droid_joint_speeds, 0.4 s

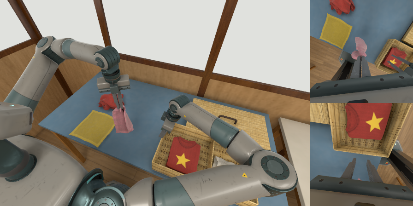R joints 109 62 -105 127 -76 73 -27, 475 -252 979, 1 24 -97, -100 0 -1, 42. L joints 113 13 -81 110 116 -95 -45, 437 -29 1141, 0 0 -100, 57 -82 0, 4. Torso joints 671. Base. Camera 63 -366 1658, 64 26 -72, 38 -93 1

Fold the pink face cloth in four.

[0.00, -0.02, -0.01, -0.03, 0.08, -0.15, -0.03, 0.66, 0.06, 0.07, -0.08, 0.00, 0.04, 0.05, 0.54, 1.00, 0.001, 0.000, 0.000, 0.000]
